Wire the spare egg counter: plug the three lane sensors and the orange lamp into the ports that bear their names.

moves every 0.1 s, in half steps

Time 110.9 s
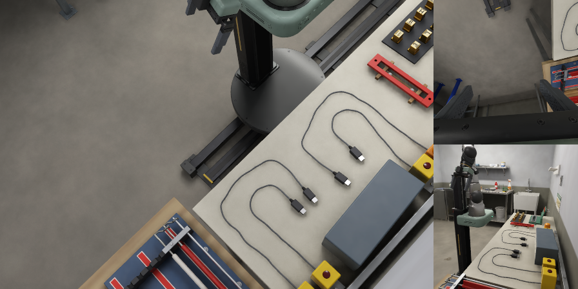C567 R464719407460590482548504412110e508652504

hold
R508508490496504496500
R520520474492510490500
R535534454488518484500
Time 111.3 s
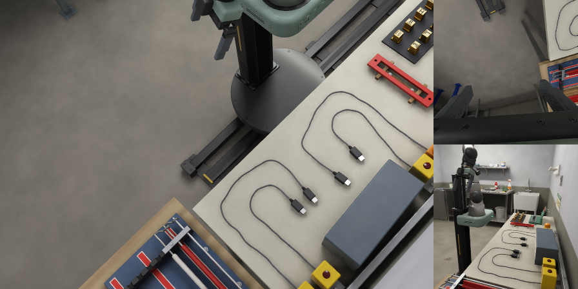C567 R467722403464591481543498410110e508651502

R549546437482528476500
R559554427478534470500
R561558425478538464500
R563560423477540460500
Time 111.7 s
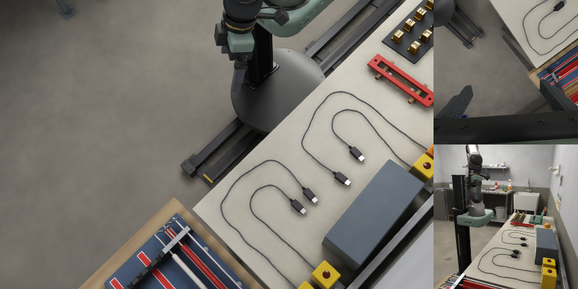C567 R479734387480594474515476404110e511650488

R561560423479542460500
R561558425483542460500
R561560425485540458460
R561562425487540456460
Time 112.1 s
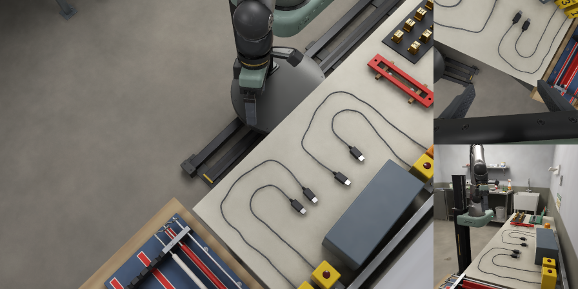C567 R493748370499594466475467409087e516651470

R561562427489540456460
R561562427493540454464
R559562427495540454500
R557566429497536456500
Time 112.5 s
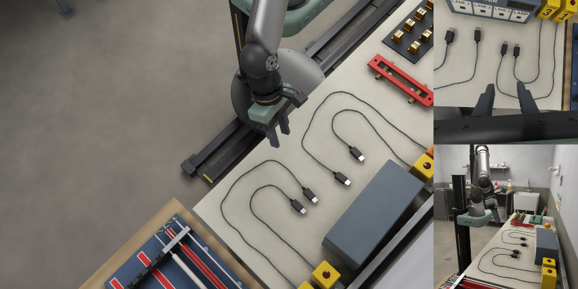C567 R506762354519589459439478424036e518657451

R557566431499532458500
R555568433502526464500
R551570437502522470500
R543562447502516478500
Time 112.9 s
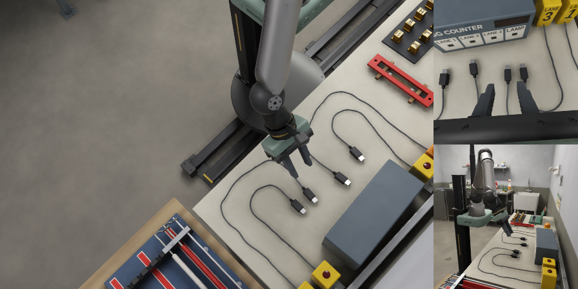C567 R518777340532584456422497437036e517666433

R529548462500508488500
R518528478500502494500
R506510490
R502502498
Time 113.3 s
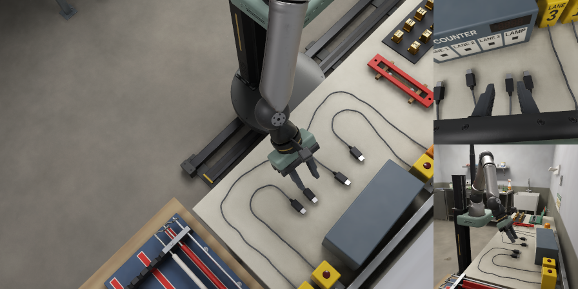C567 R521782336535583456421500439036e516672426

hold
hold
R500512496
R502532490
R504548484
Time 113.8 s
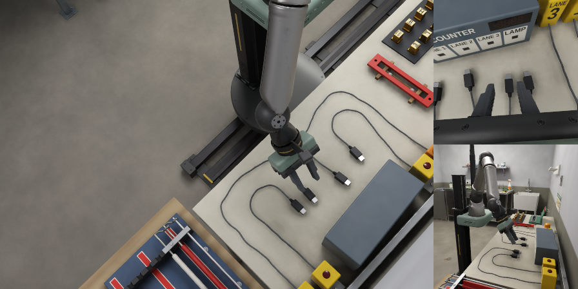C567 R521784335535583456421500439036e516674424

R504558484
R502554488498500502500
R502542494
R502526498
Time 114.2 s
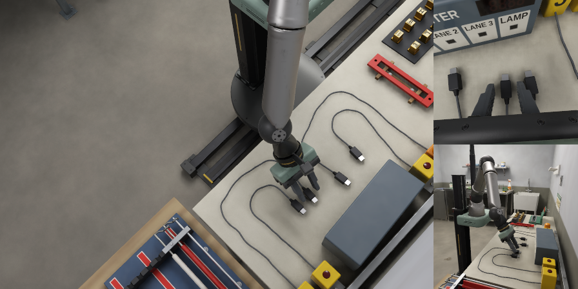C567 R522797332534583455421499438036e514680417

R500512498
hold
hold
R500500500500500500464
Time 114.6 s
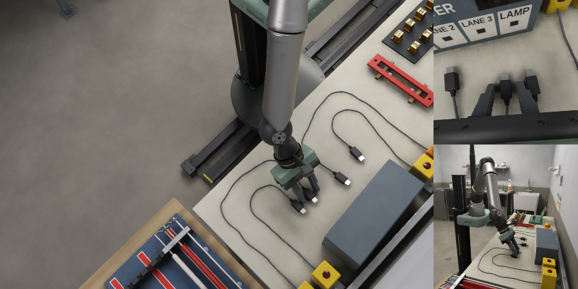C567 R522798332534582455421499438036e513681416

hold
hold
hold
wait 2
R504482498
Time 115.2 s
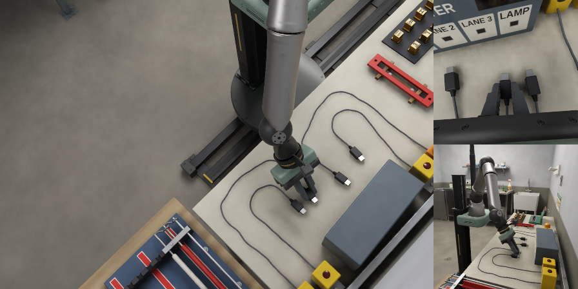C567 R522798332534582455421499439017e513681416

R512462498
R528452508500496500500
R546456521500492500500
R559472537500488498500
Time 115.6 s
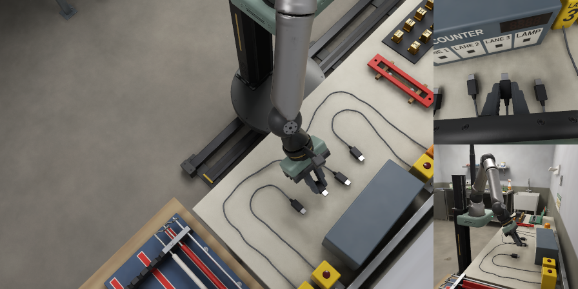C567 R529789335536582456424499435017e517676422

R569492549502486498500
R569504551502486500500e522484522
R571506549500486500500e522486518
R567508539500490500500
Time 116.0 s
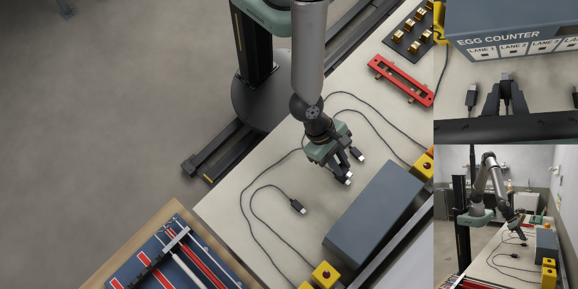C567 R545789346541582460431500428017e521672427

R562512523502492500500
R548514505
R530512494
R514506492
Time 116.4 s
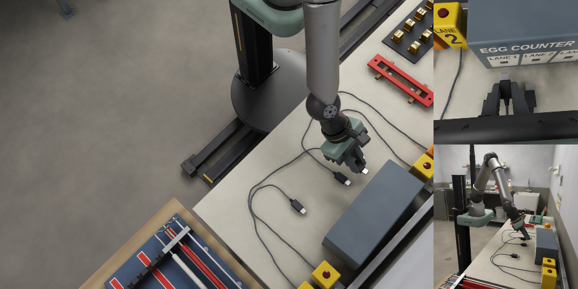C567 R554792347542583462433500426017e525672426

hold
hold
hold
R502500498
R504498494498500500500
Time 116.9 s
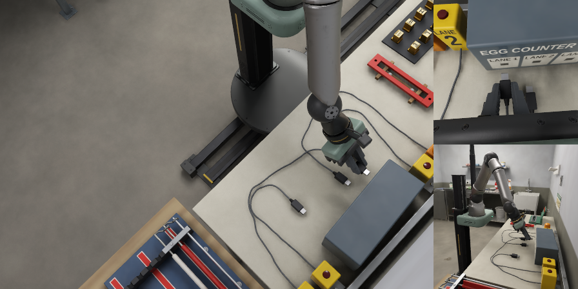C567 R554792346542583462433500426017e525673425

R506498492
R508500492
R510500492
R508500492
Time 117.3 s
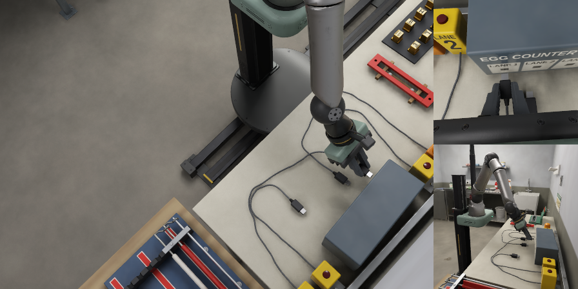C567 R556792345542582462433500426017e526674425

R508500492
R508500492
R508500494
R508498494
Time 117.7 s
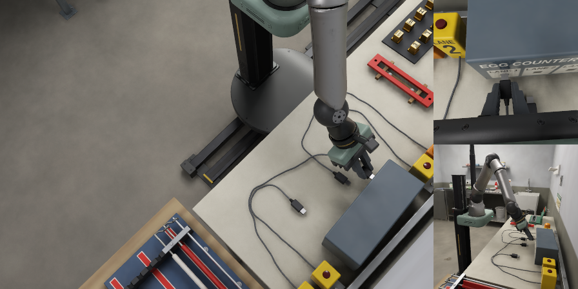C567 R557792343542582462433500426017e527674424

R510498492
R512498490
R512498490
R514498488498500498500
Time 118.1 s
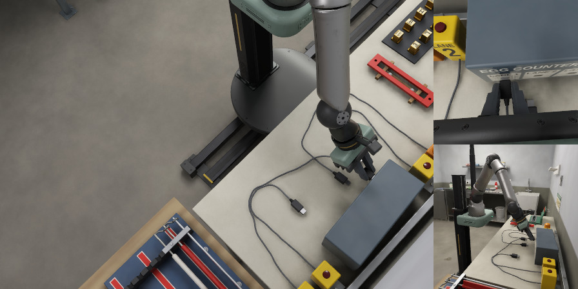C567 R559792342541583462433500426017e529675424

R514498486
R512498488
hold
R506498494
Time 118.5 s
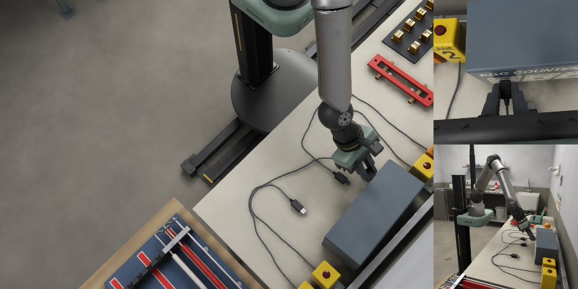C567 R559792341541583462433500426017e529675423

R504498496
R500498500
R498498502
hold
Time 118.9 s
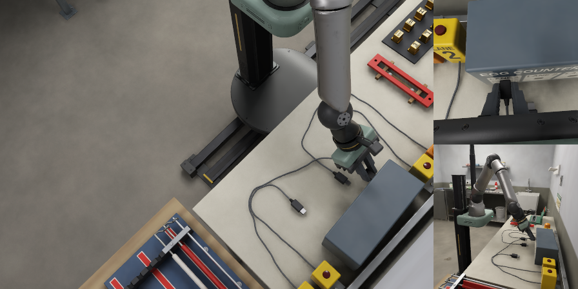C567 R559792341542582461433500426017e528675423

hold
R500500500
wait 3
R500500500500500500519
hold
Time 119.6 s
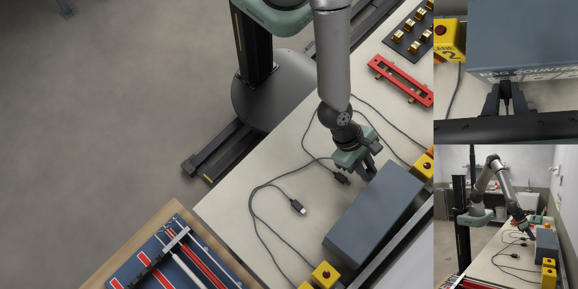C567 R559792341542582461433500426031e528675423

hold
hold
R498498502
R486482506
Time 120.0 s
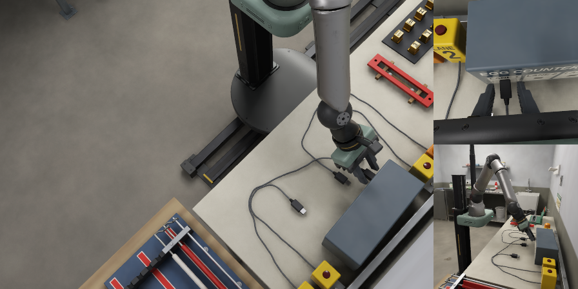C567 R559791342542582461433500426036e528675423

R470466510
R448464497500502500500
R428472477500504500500
R419484461500504500500
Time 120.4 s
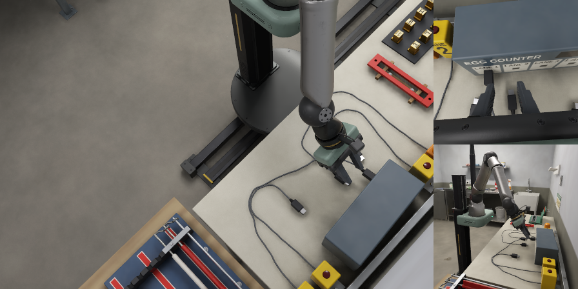C567 R546784339541582460431499428036e524672427

R417496455500504498500
R417502451500504498500
R417506453500506500500
R419510457
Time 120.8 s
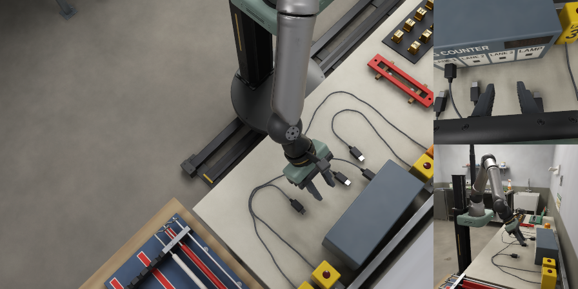C567 R528785329540582459429500430036e518677421

R423514463498504500500
R436514471498504500500
R454512481
R476506488
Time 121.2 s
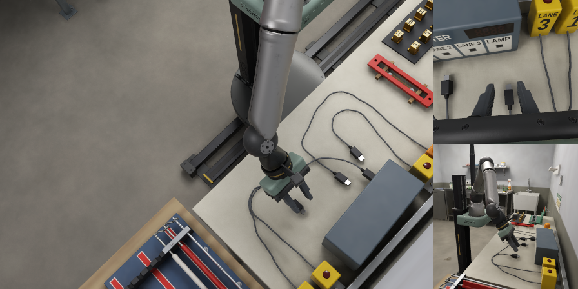C567 R515788323539582458427500431036e512682416

hold
hold
hold
R498514504e506506494
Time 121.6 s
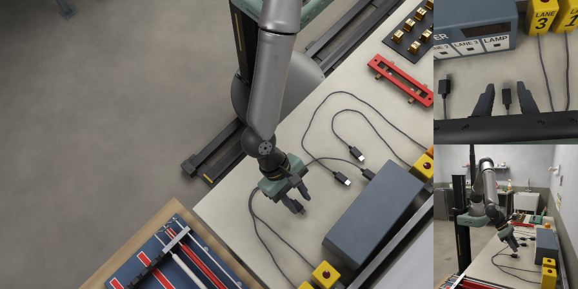C567 R515788323539582458427499431036e511683415

R496528508e502512490
R496538508502502500500e492516488
R494540506e488516486
R494534504e492514488
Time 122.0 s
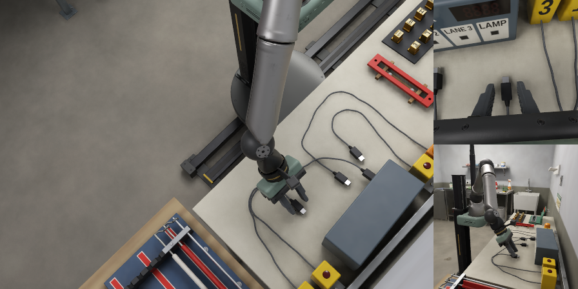C567 R514796325539582458427500432036e511686413

R498524504
R500514502
hold
hold
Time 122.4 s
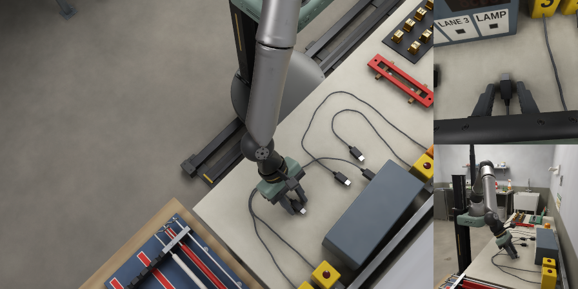C567 R514799325539582458427500432036e510687411

R500500500500500500464
hold
hold
hold
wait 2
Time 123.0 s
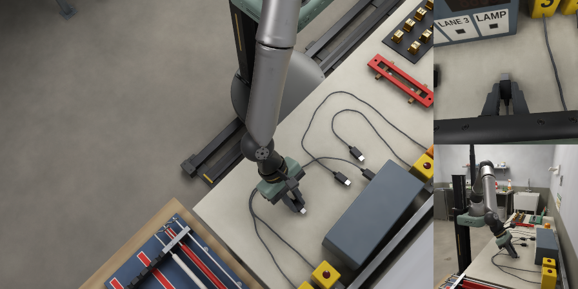C567 R514799325539582458427500432017e510687411

R508482498
R520464496500498500500
R542462505500494500500
R562472515500490500500
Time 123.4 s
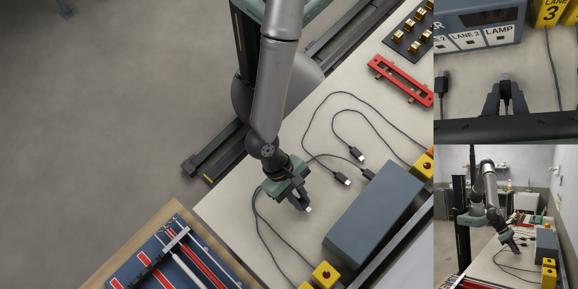C567 R519793325540582459428500430017e513684414

R574486515500490500500
R572498509500492500500
R554504497
R534504490500498500500
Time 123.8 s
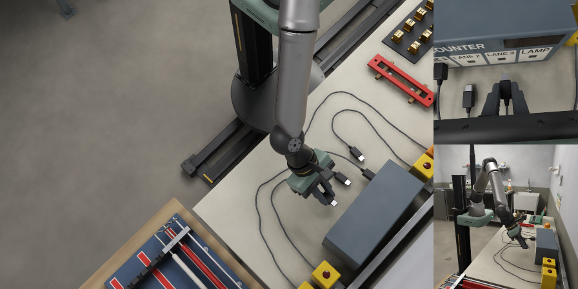C567 R532791327542582461432500426017e518682415

hold
R504500498
hold
hold
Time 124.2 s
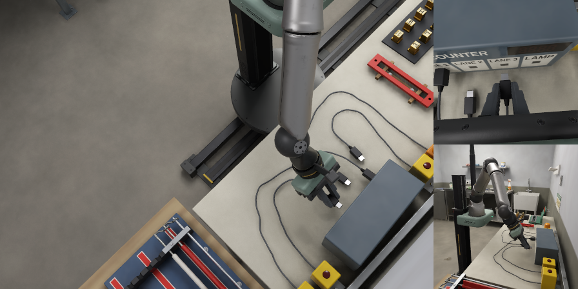C567 R535792326542582461433500426017e519683415

R500500498
R504502496
R508502494
R508500492
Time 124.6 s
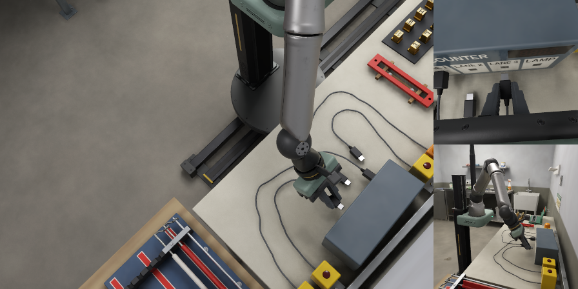C567 R536792325542582461433500426017e520683414

R506500492
R508502492
R508500492
R508500492
